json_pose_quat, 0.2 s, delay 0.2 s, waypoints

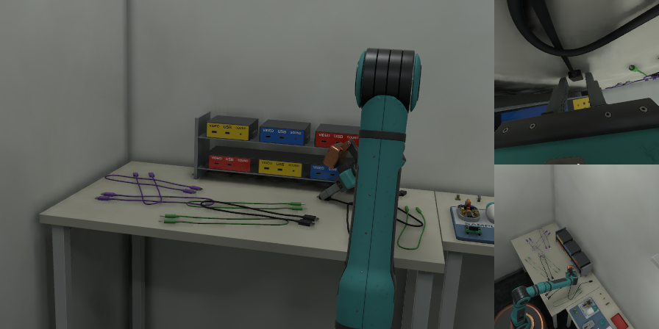R 733 137 19, 29 71 -64, -93 38 0, 30. Camera -1082 0 565, 95 20 -25, 21 -98 4
{"arm": {"position": [0.733, 0.137, 0.019], "rotation": [0.351, -0.507, 0.752, 0.236], "gripper": 0.030}}

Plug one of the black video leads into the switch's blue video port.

{"arm": {"position": [0.733, 0.138, 0.015], "rotation": [0.352, -0.506, 0.751, 0.236]}}
